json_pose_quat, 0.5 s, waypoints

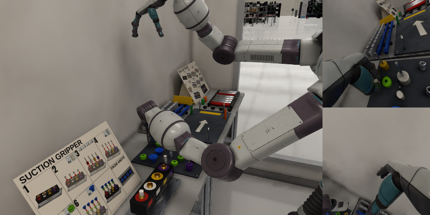R 836 -54 582, 0 0 -100, 100 0 0, 119, tips 21 -14 152, 30 130 154, 6 130 155. L 817 5 29, 0 -1 -100, -57 82 0, 9, tips 22 -43 154, 34 -72 155, 9 -72 155. Base. Camera 262 1032 670, 40 -84 -36, -91 -42 -4
{"right": {"position": [0.836, -0.054, 0.582], "rotation": [0.002, 0.707, 0.707, 0.000], "gripper": 0.119, "thumb": [0.021, -0.014, 0.152], "index": [0.030, 0.130, 0.154], "middle": [0.006, 0.130, 0.155]}, "left": {"position": [0.817, 0.005, 0.029], "rotation": [0.003, 0.299, -0.954, 0.002], "gripper": 0.009, "thumb": [0.022, -0.043, 0.154], "index": [0.034, -0.072, 0.155], "middle": [0.009, -0.072, 0.155]}, "base": [0.000, 0.000, 0.000]}

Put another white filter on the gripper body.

{"right": {"position": [0.836, -0.053, 0.582]}, "left": {"position": [0.815, 0.009, 0.043], "rotation": [0.003, 0.303, -0.953, 0.002], "gripper": 0.000, "thumb": [0.022, -0.053, 0.151], "index": [0.033, -0.066, 0.154], "middle": [0.009, -0.067, 0.153]}}
